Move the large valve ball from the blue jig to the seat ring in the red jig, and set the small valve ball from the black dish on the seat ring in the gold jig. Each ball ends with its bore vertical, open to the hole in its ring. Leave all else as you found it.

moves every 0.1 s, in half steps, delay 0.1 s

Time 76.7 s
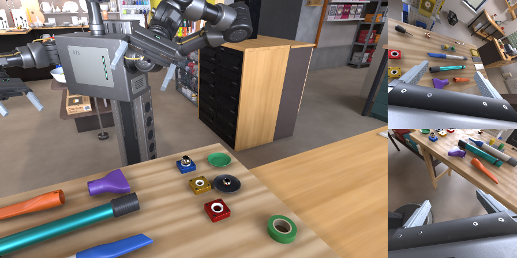C528 R363576425565566462472474407110e266551477 L470535382475552419409458501110e538512468

hold
L507506504501500499500
L517518511503500497492
L533538517507498493500
L546558524512496487486e515526514
L555578529518496481500e512502534
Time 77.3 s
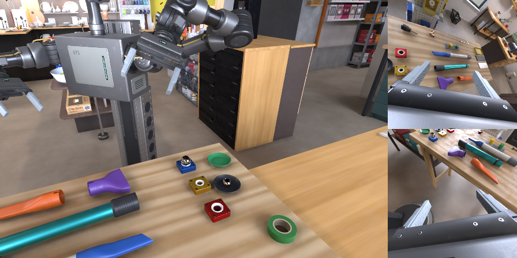C528 R363576425565566462472474407110e266551477 L475541385477556420408461499096e540517469

L558590532522494477494e505482538
L556598534525492474500e498476523
L553602531526492472493e489464509
L548604525525494474500e481462494
L542606523522494474495
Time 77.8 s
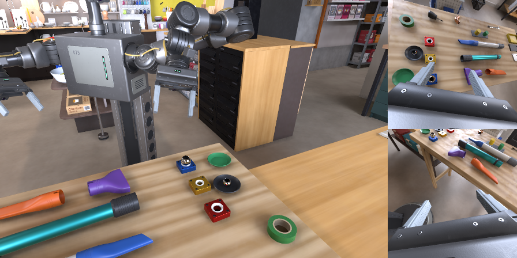C528 R363576425565566462472474407110e266551477 L489566393496574433402484488083e541514475

L532602519518494478500
L523596513515496484500
L514576508508498491500
L506552505504498496500
L500526503
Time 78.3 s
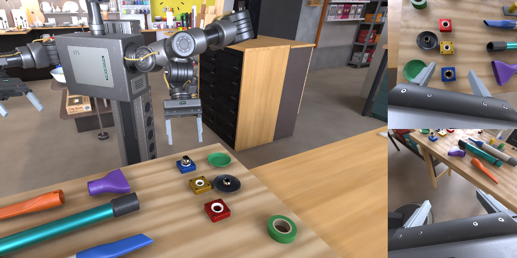C528 R363576425565566462472474407110e266551477 L496590396509582443401500483078e539516466

L499510501500500500497
L499502499499500501497
L500500500
hold
hold
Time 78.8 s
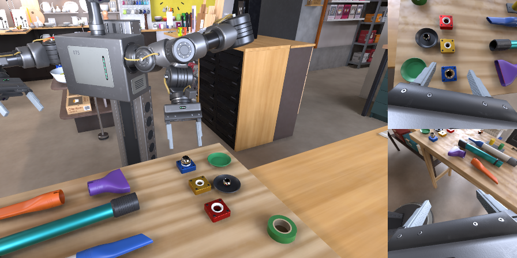C528 R363576425565566462472474407110e266551477 L496593396510582443401500483075e539519464

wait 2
L499512501500500500471
L500526503
L500542503
L500548500501500499500e501520484
L500546500e498510484
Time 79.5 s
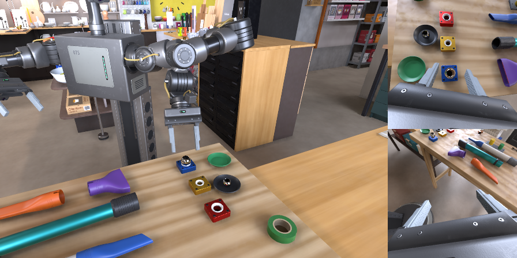C528 R362576425565566462472474407110e266551477 L496598397510582443401500483055e540523463

L500534500e500508492
L499522501e504516496
L499516501e504512498
L500508500
hold
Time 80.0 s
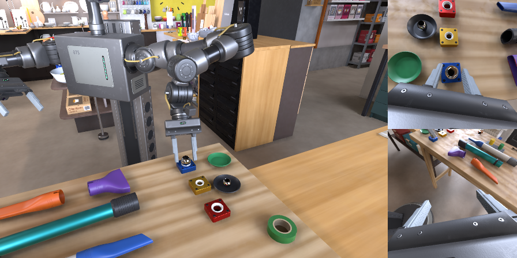C528 R363576425565566462472474407110e266551477 L496606397510582444401500483046e540526460

hold
hold
L500500500500500500479
hold
hold
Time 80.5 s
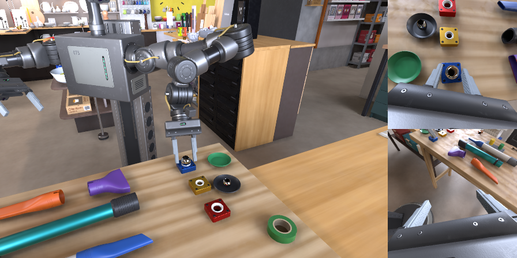C528 R363576425565566462472474407110e266551477 L496607397510582444402501483037e540526460

hold
L500498500
L500486500500500500493
L501470496499500501504
L506454481
L517446461500500500500
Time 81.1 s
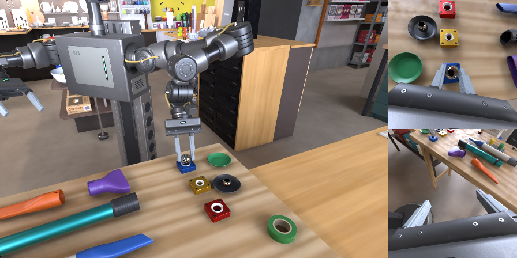C528 R363576425565566462472474407110e266551477 L496604396510582444401500483031e540524461

L528456435
L538472415
L544486404
L545494402499498501500
L542502402
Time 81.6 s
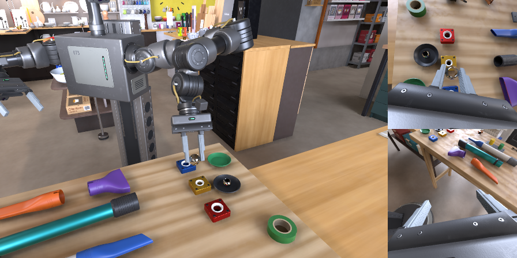C528 R363576425565566462472474407110e266551477 L504595379510582444401500483031e538522459

L542508405
L538516412
L534522422
L524526448
L512524473
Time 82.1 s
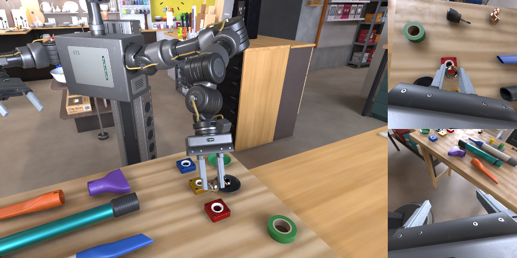C528 R363576425565566462472474407110e266551477 L514598355510582444402499482031e531521447

L504514490
L503506497
hold
hold
L499500501
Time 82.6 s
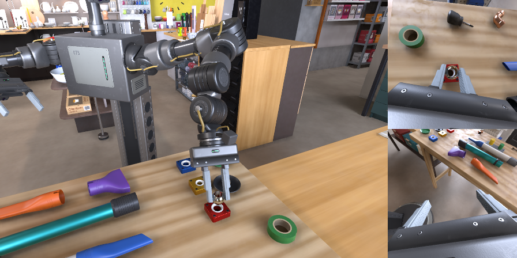C528 R363576425565566462472474407110e266551477 L516601351510582444402499482031e530522444

hold
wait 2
L500510500
L500520503
L500522503
L500518500
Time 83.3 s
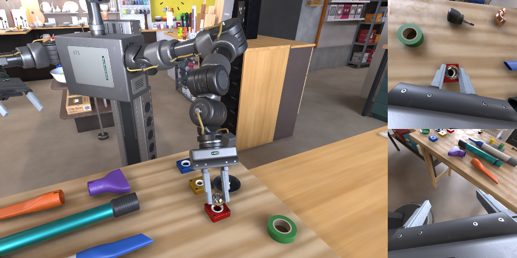C528 R362576425565566462472474407110e266551477 L516603351510582444402499482031e529523444

L500514500
L500510500
L499506501
hold
hold
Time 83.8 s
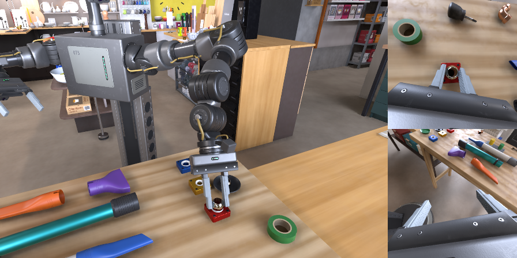C528 R363576425565566462472474407110e266551477 L516607351510582443402500482031e529524443

L500500500500500500500
hold
hold
hold
L500500500500500500515
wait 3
L500494500
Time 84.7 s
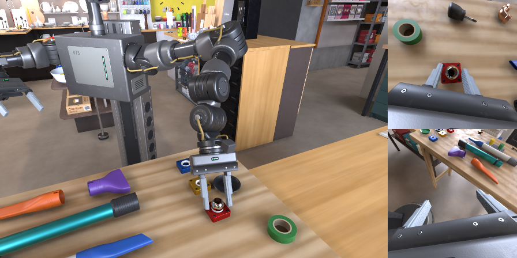C528 R363576425565566462472474407110e266551477 L516607351510582443402500482046e530524443

L499480501
L500460506
L505440518500498500500
L514436535500496500494
L523456554500492500500e539518553
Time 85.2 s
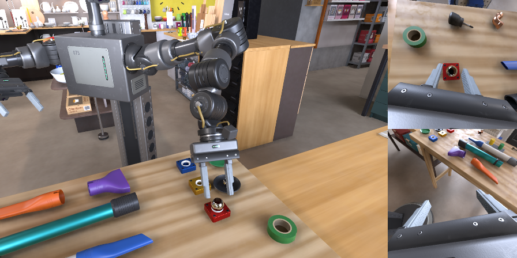C528 R362576425565566462472474407110e266551477 L517597354510582443402499481046e531521447

L529478566501488499500e544546552
L528498567501488499500e538542550
L526516566501488499496e526510549
L523528560500488500495e516488542
L517532543
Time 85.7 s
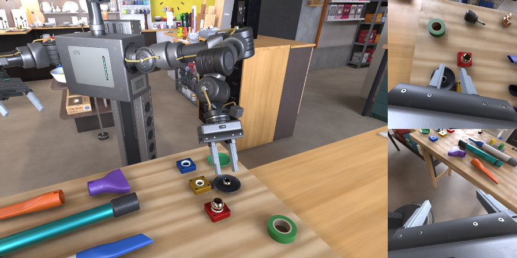C528 R363576425565566462473474407110e266551477 L524595370516582444404500472035e540528460

L508528521501496499500
L503520508501498499500
hold
L500500500
hold
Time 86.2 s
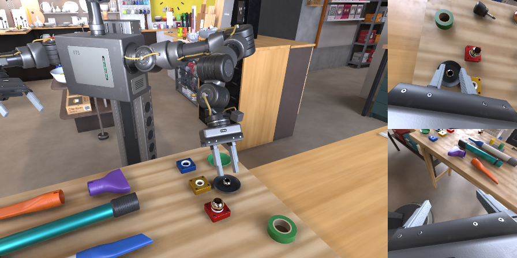C528 R363576425565566462472474407110e266551477 L525600374518581445405500469035e542527464

hold
hold
L500514500
L501528501
L501536501
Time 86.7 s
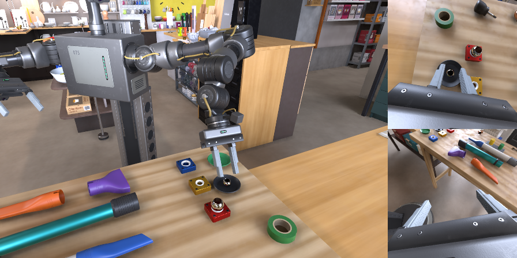C528 R363576425565566462472474407110e266551477 L525602374518582445405500469035e542527464

L500536500
L499530501
L499520501
L500510500
hold
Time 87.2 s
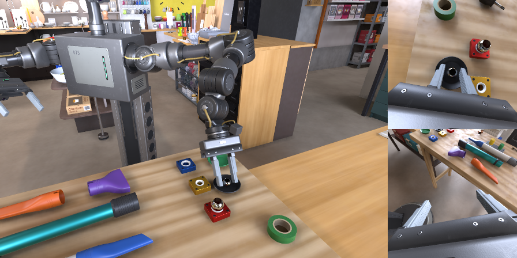C528 R363576425565566462472474407110e266551477 L526610375518582445405500469035e542531463

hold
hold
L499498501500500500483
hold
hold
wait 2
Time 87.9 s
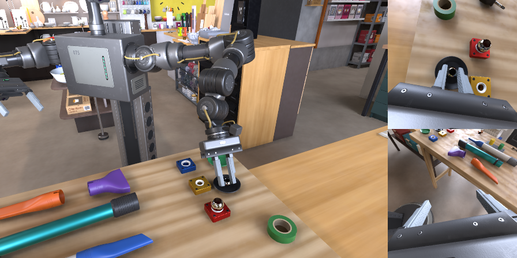C528 R363576425565566462472474407110e266551477 L526610375518582445405500469024e542531463

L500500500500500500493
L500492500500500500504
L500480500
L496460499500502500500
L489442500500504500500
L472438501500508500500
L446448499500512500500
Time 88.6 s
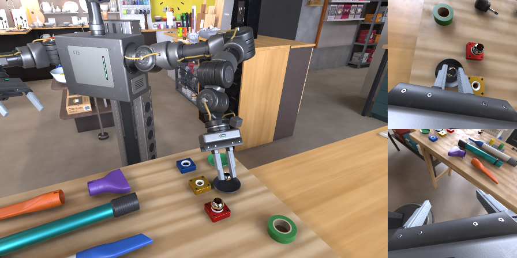C528 R363576425565566462472474407110e266551477 L524602374517582445404500470024e542528464

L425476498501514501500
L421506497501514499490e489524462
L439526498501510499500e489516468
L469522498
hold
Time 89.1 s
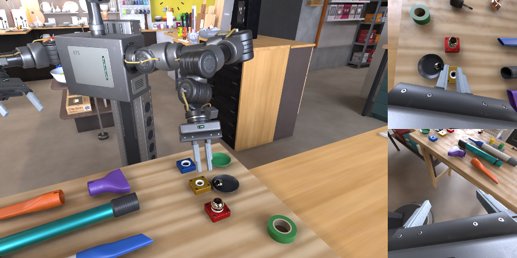C528 R363576425565566462472474407110e266551477 L508598374512582444402501481016e540530458

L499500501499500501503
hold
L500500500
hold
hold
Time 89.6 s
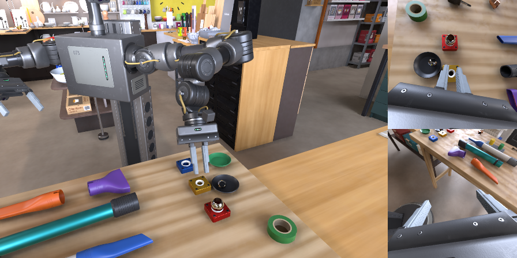C528 R363576425565566462472474407110e266551477 L507599374511582443402500481018e540530457

L507492501507508501515
L516486498514516502500
L523486496520520505500
L525494496523522505500
L525496496523524505500
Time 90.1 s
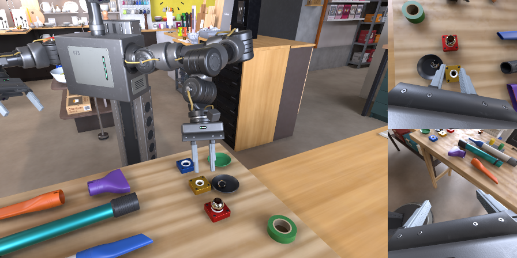C528 R363576425565566462472474407110e266551477 L510597374504587450400500491033e540529458

L524498498524526503500
L524502498524526503500
L524504498523524505500
L524506498524524506500
L524510498523524505500
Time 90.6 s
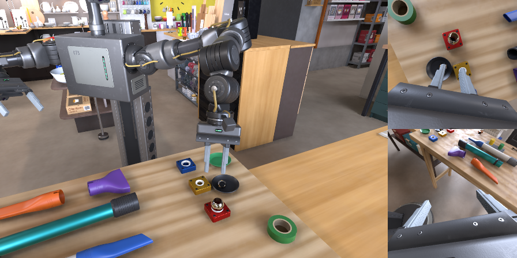C528 R363576425565566462472474407110e266551477 L516597373491595471401495513033e534520453

L517514497519522504500
L510518498516516504500
L506514500509508503500
L504506501503504500500
hold
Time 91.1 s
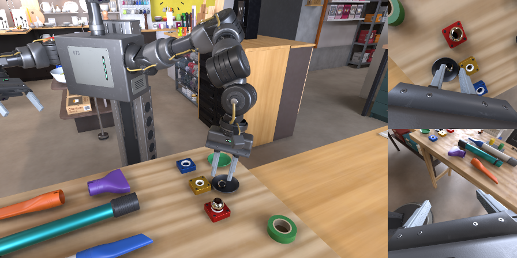C528 R362576425565566462472474407110e266551477 L520601372484598488405488528033e525516442

hold
L500500500
hold
hold
hold
L500510500
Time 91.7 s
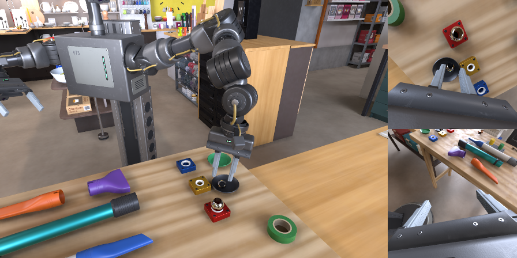C528 R363576425565566462472474407110e266551477 L521601372484598489405488529033e525516442

L501524499500498500500
L501530499
L501526499
L500520500
L499514501
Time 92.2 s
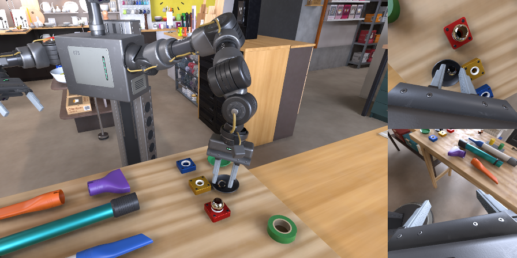C528 R363576425565566462472474407110e266551477 L521607372484598489405488528033e526519441

L499510501
L500510500
hold
hold
hold
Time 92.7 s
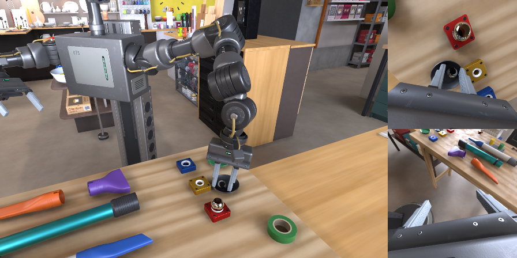C528 R363576425565566462472474407110e266551477 L521610372484598489405488528033e526520440

L500500500500500500485
hold
hold
hold
L500498500
L500486500500500500493
